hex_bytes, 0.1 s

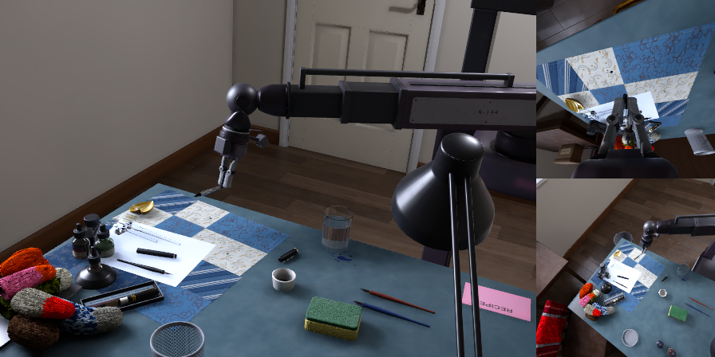R -74 595 1194, -18 97 -18, 72 1 -69, 5. Camera 703, 2 44 90, 100 -4 0

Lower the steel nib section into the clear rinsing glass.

8038278007D97F9846FEA
